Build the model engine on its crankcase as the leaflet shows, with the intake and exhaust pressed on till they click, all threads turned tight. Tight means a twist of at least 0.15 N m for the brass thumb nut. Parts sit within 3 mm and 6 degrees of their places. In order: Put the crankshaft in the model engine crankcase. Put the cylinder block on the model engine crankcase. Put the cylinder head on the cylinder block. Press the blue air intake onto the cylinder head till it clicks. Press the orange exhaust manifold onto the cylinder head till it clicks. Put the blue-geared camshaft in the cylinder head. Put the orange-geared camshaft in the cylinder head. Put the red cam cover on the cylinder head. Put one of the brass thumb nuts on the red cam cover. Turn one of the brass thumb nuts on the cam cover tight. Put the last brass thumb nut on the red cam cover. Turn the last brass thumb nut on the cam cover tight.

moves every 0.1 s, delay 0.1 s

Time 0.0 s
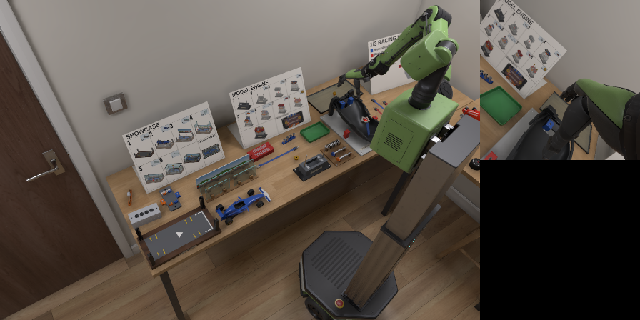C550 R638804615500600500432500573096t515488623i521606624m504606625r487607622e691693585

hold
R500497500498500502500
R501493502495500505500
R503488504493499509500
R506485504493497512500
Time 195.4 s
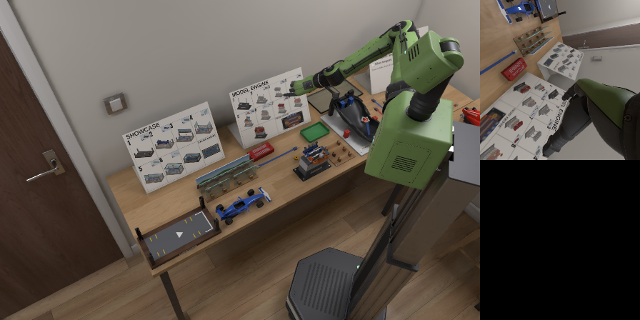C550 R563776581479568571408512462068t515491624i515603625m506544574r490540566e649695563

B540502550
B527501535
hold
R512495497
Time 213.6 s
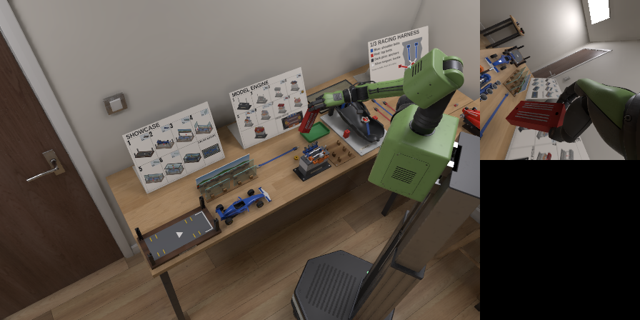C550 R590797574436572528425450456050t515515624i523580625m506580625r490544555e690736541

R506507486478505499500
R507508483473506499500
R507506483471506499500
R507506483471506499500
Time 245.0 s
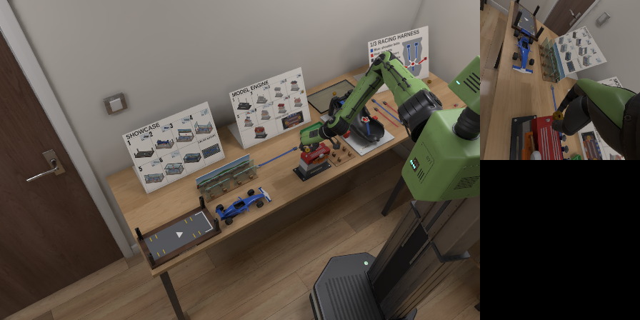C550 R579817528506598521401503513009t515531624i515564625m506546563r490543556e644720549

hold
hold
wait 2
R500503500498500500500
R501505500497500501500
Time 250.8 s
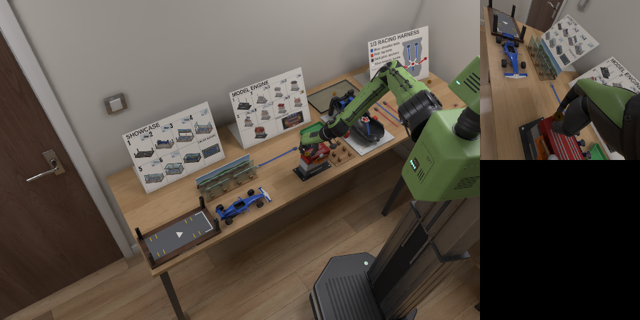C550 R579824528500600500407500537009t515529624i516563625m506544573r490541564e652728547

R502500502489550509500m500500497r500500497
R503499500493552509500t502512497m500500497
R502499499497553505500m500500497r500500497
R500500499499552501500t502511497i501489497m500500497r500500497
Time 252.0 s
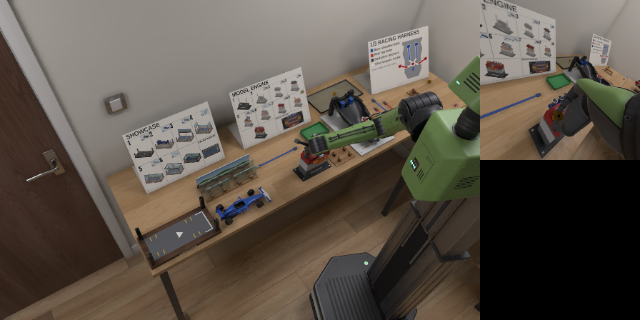C550 R579824528482598509544500590010t516530624i515564625m507545564r490543556e648768518

R500500500500499500500m500500502r500499502
R500500500500493500500t500501500i500499500m500501500r500500499
R500500501499484499500t500499500i500501500m500500498r500501498
R500500502500468499500t500498500i500502500m500500498r500501498
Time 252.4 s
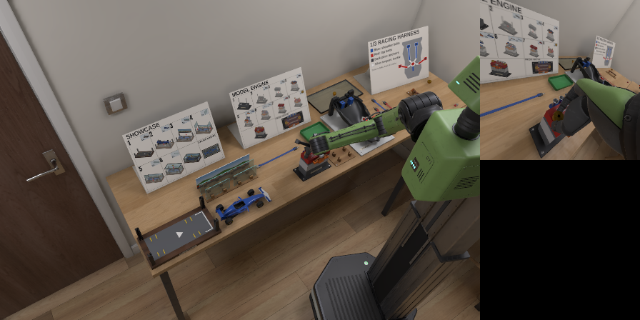C550 R579824528481598507536500593011t516529625i515565626m507545565r490542558e649768518

R500500502500454500500t500497500i500503500m500500499
R501500502500448501500t500497500
R500500501500447500500t500498499
R498500499502447496500m500500502r500499501
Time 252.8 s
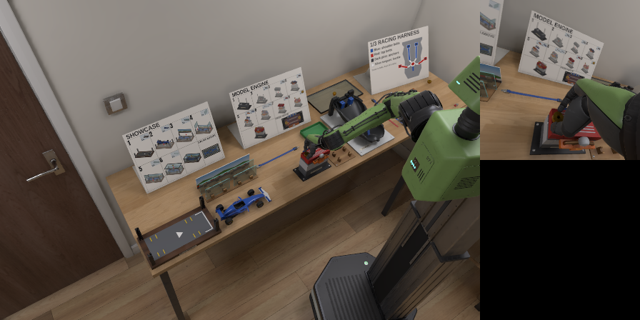C550 R579824529481598495471499596016t516526625i515568626m507545564r490543556e659753531

R497500498505448493500i500501500m500500503r500499503
R497500498509449491500m500499506r500499505
R498499498512452491500t499503501i500495500m499499509r500498509
R500499498512465494500
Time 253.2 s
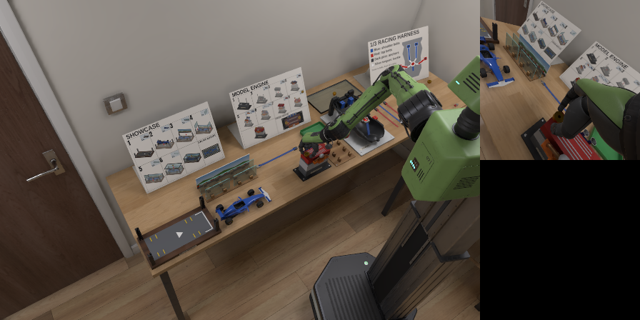C550 R579824529498600497412499547016t516525624i515569626m507544568r490541560e655732545

R500500498508481497500t499504500
R500500499501498500500t500504499i500495499r500500501
R500500501494512502500t500503499i500498499
R501500502489529505500t500502500
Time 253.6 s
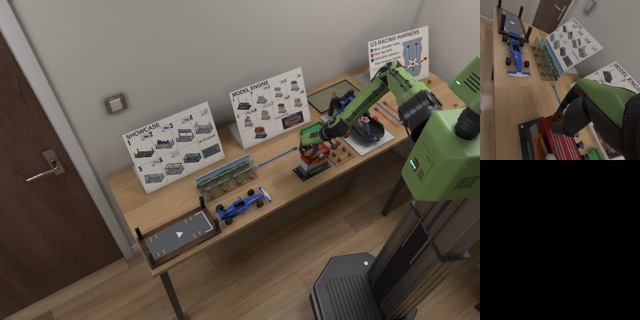C550 R579824528501600504404500528011t515528624i515564626m506543574r490540566e652728546

R502500502487543508500t500503500
R502499501489550509500t501502500i500498500
R502499500493552508500t502506499i501494499m500500499r500500499
R501500499497552505500t502509497i501490497m500500497r500500497
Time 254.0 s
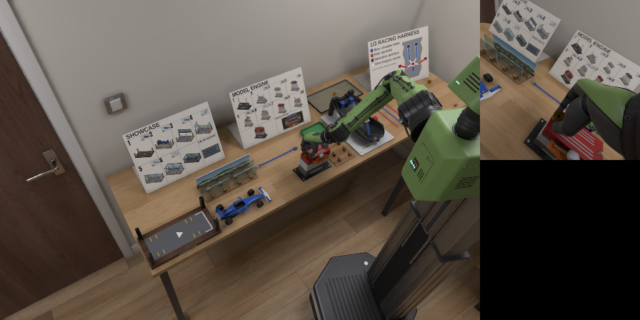C550 R579824529487599491440500580011t514528625i515564626m506543574r490540566e657736542

R500499498499553501500t502507498i501493498
R499499498500553499500t502505499i500495499m500500497r500500497
R499499498500550499500m500500497r500500497
R499499498500537500500t503506499m500500497r500500497
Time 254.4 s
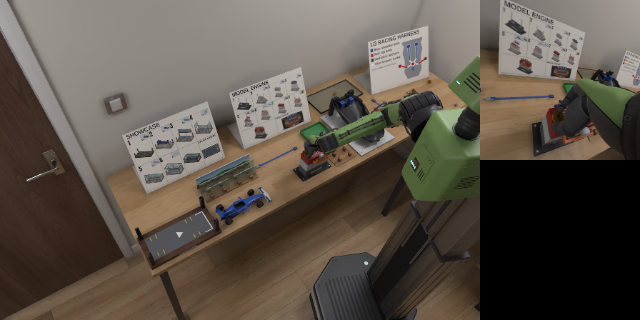C550 R579824529481598502515501599010t514529624i515564626m506544571r490540563e656761525

R500499499501521501500t502504499i501496499
R500499500500503500500t500501500i500498500m500500501r500500501
R500500501500487498500t499498500i500500499m500500502r500500502
R500500502500469499500t500497500i500502500
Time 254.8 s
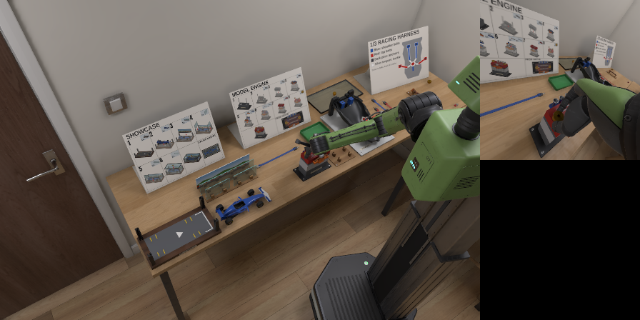C550 R579824528481598507537500593010t514529624i515565626m506544569r490540561e649768518

R500500502500454500500t500496500i500503500
R500500502500448501500t500496500i500504500
R500500501500447500500
R499500500502447496500t501499500m500500502r500500502
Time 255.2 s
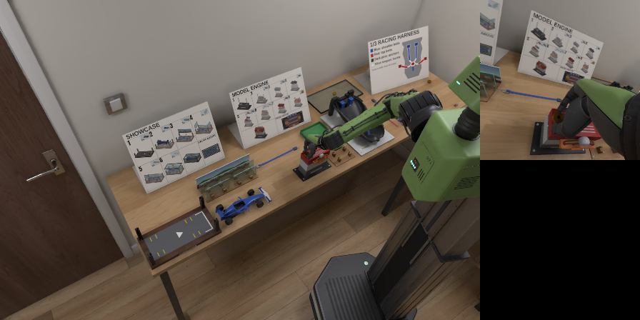C550 R579824529481598495471499596016t514525624i515568626m506544571r490540562e659753531

R497500498505447493500r500500503
R496500497509448491500m500500502
R498500497512452491500t501505500i500495500m500500502r500500502
R500499498512465494500t500505500m500500502
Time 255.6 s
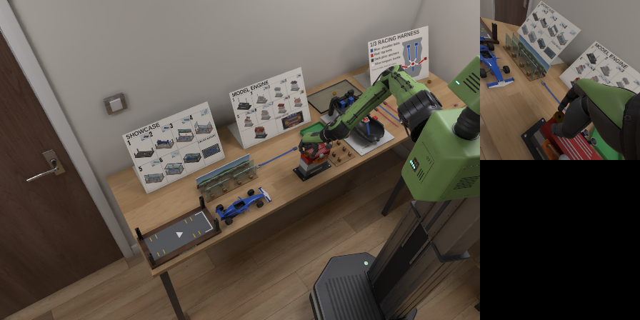C550 R579824528497600497412499547017t515524624i515569626m506544573r490540565e655732545

R500499499508481497500t500505500i500495500
R500500500501497500500t501508498i501492498m500500499r500500499
R500500501494512502500t501514496i502486495m500500497r500500497
R501500502489529505500t501513496i502487496
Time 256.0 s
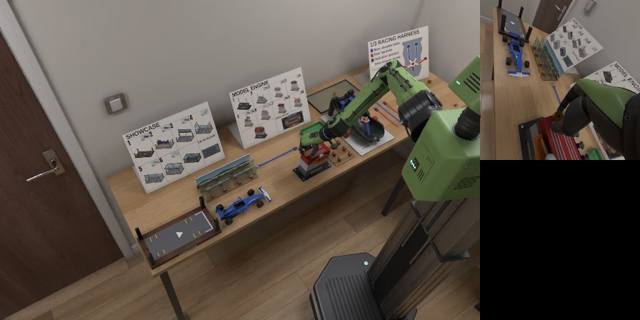C550 R579824528501600504404500528010t516529624i516564625m506543573r490540565e652728546

R502500502487543508500m500500497r500500497
R502499501489550509500t502514496i501488496m500500497r500500497
R502499500493552508500m500500497r500500497
R502500499497552505500m500500497r500500497
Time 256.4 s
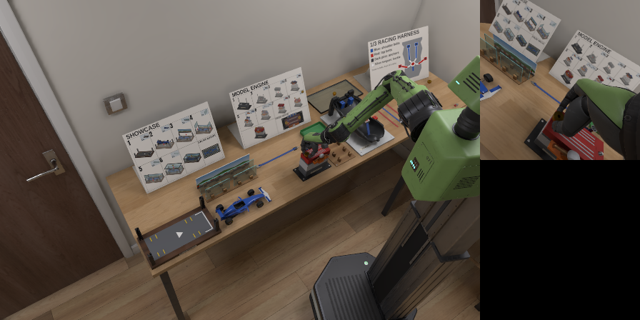C550 R579824529486599490440500580009t515530624i516563625m506544569r490540561e657736542

R501499499499552501500t502512497i502489497m500500497r500501497
R500499499500552499500m500500497
R500499498500550499500t502511497i502489497m500500497r500501498
R500499498501537500500t502510497i501490497m500500497r500501498
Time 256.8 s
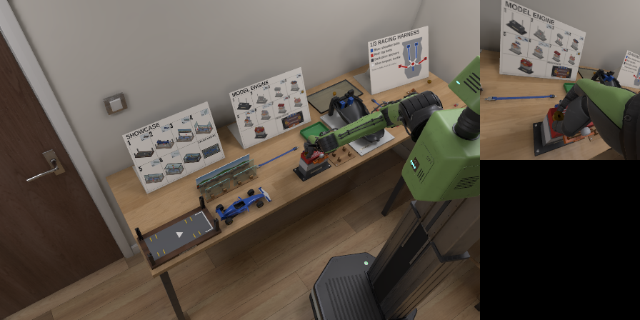C550 R579824528480598502515501599008t514531624i516564625m506544566r490541558e656761525

R500499499501522500500t503508498i501490497m500501498
R501499500501510500500t503506498i501490497r500501499
Rt502506499m500501499r499501499
hold
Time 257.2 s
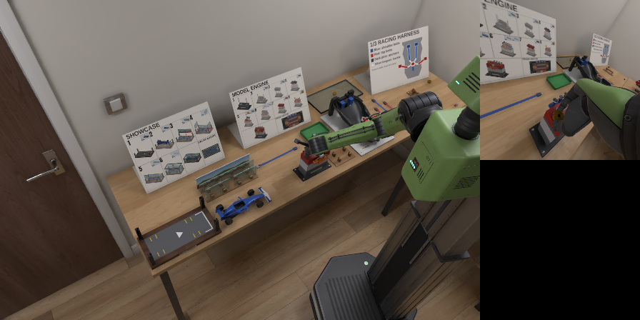C550 R579824528481598508544500590009t516531624i516564625m506545563r490542556e648768517

Rt501508498i501489497
Rt501507498i501492498
R500499501500492499500t500502499i500497499
R500499501500483499500t500499500i500501500
R501499503500468499500t500498500i500502500
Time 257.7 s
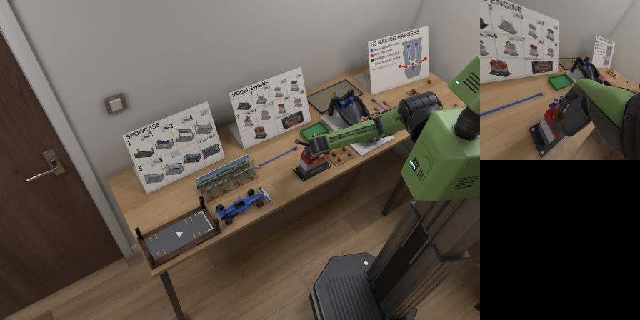C550 R579824528482598507537500593010t515530624i515565625m506545563r489543556e649768518

R500500503500454500500t500497500i500503500
R501500502500448500500
R500500501500447500500t500499500i500501500
R499500500501447497500
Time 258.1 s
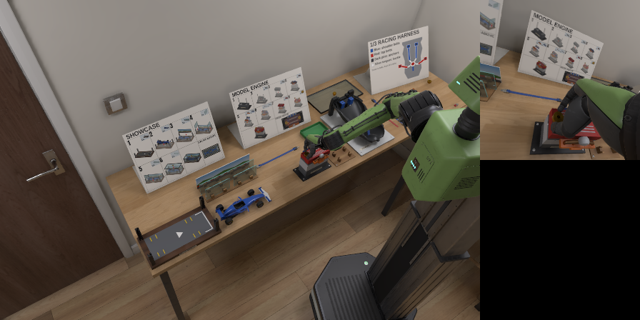C550 R579824529482598495471499596015t516526624i515568625m506545563r489543556e659754531

R498500499505447493500
R497500498510448491500t500499500m500499505r501499504
R498500497513452491500t500504500i500496500m500499512r501498510
R499500497511465494500t500505499i500496499m500499510
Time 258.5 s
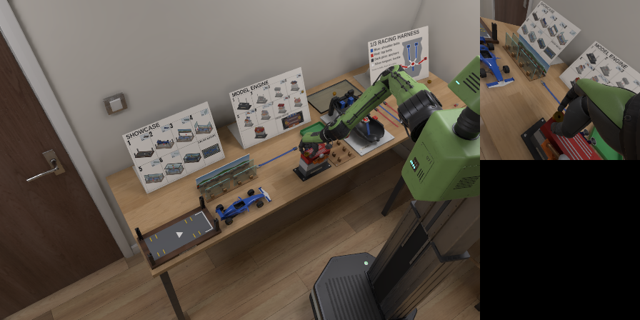C550 R579824529497600497412499548015t516526624i515568625m506544565r490542558e655732545

R500500499507480497500t501516496i502485496m500500504r500499504
R500500501501497500500t499504499i500496499m500500502r500500502
R500500502495512502500t500511497i502489497m500500499r500500499
R501500502489530505500t501519494i503481494m500500497r500500497
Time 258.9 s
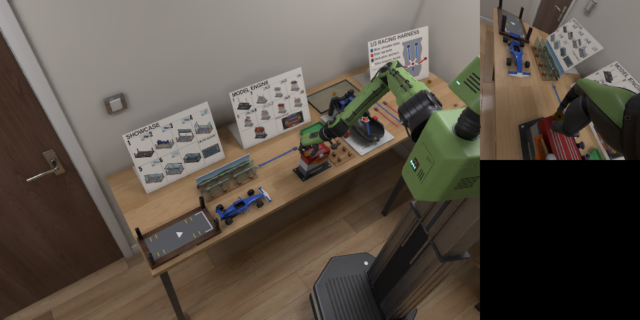C550 R579824528501600503404500528009t516529624i516564625m507543573r490540565e652728546

R502500502487543508500t501523492i503479492
R503499502489549509500t503523492i503479492m500500497r500500497
R503499501493552508500t503521493i502481493m500500497r500500497
R502500500498553505500t503519494i502482494m500500497
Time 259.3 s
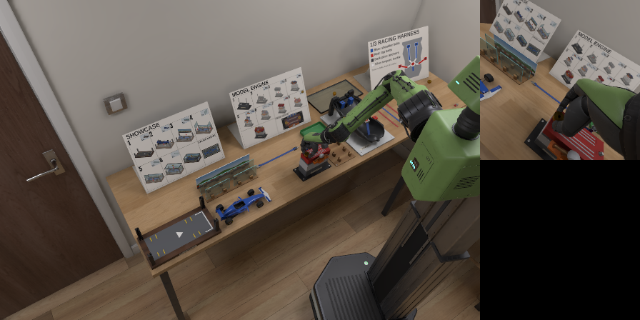C550 R579824529486599490440500580008t515530624i517562625m507544569r490540561e657736542

R501499499500552501500t503517495i501485495m500500497r500501497
R501499499500552499500t503513497i502489497m500500497r500501497
R501499498500550499500t503512497i502489497m500500497
R501499498500537500500t502510497i501490497r500501498
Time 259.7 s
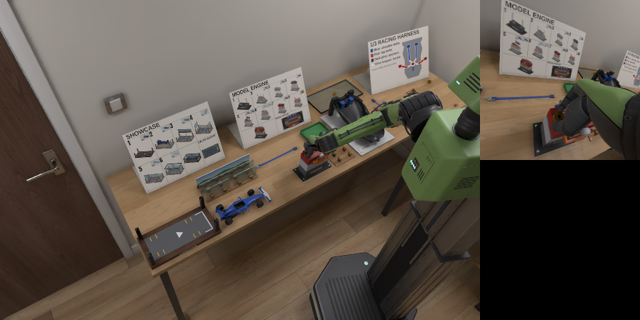C550 R579824529481598502515501599008t515530624i516563625m507544565r490541557e656761525

R501499499501521500500t501507498i500493498
R501499501500503499500t500501500i500496499m500500501r500500501
R501500502500487499500t500499500i501500500
R501499503500468499500t500497500i501501500
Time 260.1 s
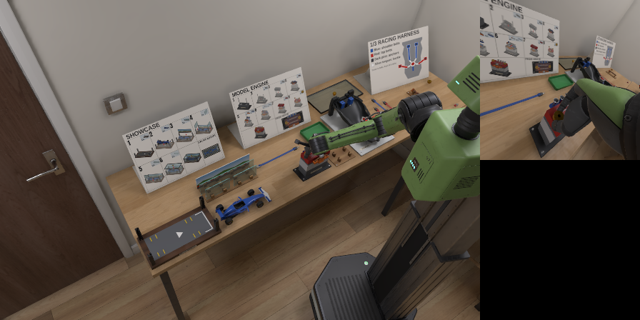C550 R579824528482598507537500593009t515530624i515565625m507544564r490542557e649768518

R501499502500454500500t500497500i501502500
R501500502500448501500t499497500i500503500
R500500502500447500500i500502500
R498500500502446496500t499498500m500500502r500499502
